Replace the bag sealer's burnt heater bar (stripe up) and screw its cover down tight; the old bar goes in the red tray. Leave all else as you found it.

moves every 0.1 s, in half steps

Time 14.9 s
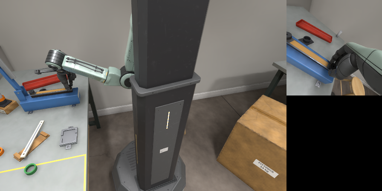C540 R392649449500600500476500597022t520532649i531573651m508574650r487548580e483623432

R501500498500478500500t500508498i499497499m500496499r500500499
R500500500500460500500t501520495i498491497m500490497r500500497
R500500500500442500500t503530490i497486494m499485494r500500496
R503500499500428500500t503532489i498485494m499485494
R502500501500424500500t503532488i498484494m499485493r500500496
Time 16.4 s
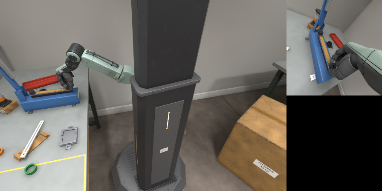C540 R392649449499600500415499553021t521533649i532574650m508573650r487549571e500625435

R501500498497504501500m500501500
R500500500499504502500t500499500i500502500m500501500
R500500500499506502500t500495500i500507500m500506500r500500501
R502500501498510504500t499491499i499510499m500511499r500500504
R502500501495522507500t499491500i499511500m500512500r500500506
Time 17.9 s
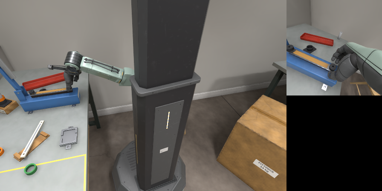C540 R393649450470595493477500597042t520525649i531587650m508587650r487549579e502625435

R500500500
hold
hold
R497500512
R496502524
R508502527
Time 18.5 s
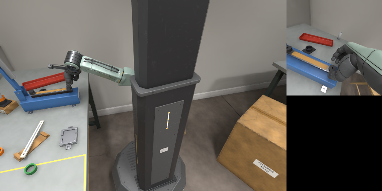C540 R393649452470595493478500597043t520525649i531587650m508587650r487549579e501625435

R520500524
R518500530t499508499
R505500535t499509499
R486500531t501510499
R473502523t503509499
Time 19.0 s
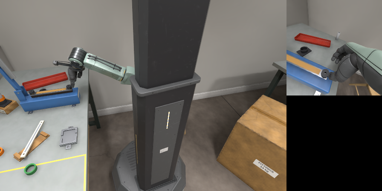C540 R395649460470595493477500597043t516525648i531587650m508587650r487549579e503625435

R466500509500500500500t504506500
R466498494t505502500
R472498479t506498501
R480500470t505495501
R495500465t503491502
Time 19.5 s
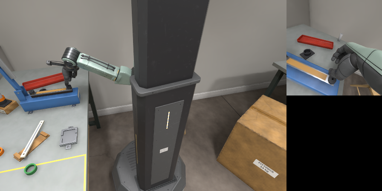C540 R387648458470595493477500597032t522535647i531587650m508587650r487549579e496625435

R512502468t500489502
R526502476t497489502
R533500488t494490501
R535500504t491494500
R531500518t491499499
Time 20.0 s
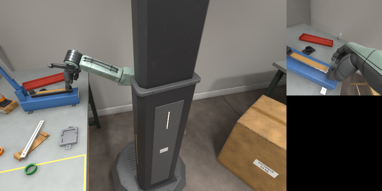C540 R392648453470595493477500597047t525521650i531587650m508587650r487549579e501625435

R520500530t492503499
R505500533t496506499
R489500530t499507499
R476500520t502508500
R468500508t504508500
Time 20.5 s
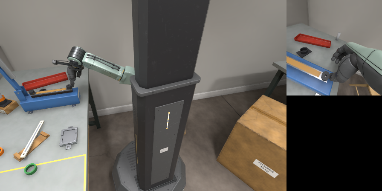C540 R394648461470595492477501597046t513522648i531587650m508587650r487549579e502625435

R466500494t507505500
R469500480t509501501
R479500469t509496501
R494502463t506491502
R511502464t502489502
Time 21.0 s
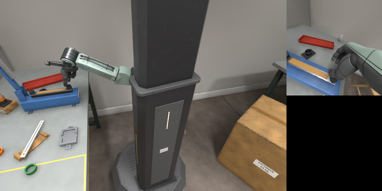C540 R387648457470595493477500597034t524534648i531587650m508587650r487549579e496625435

R528502475t498489502
R534500487t495491501
R527502483t493495500
R516502479t492499499
R505500485t496501499
